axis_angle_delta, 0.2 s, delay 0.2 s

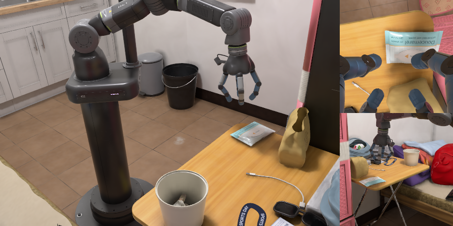R 354 556 156, 12 8 -99, 16 98 10, 56, tips 0 -36 146, 36 0 146, 0 36 146, -35 0 146. Camera 1303 297 648, -87 1 -49, 5 100 -6

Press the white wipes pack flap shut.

done
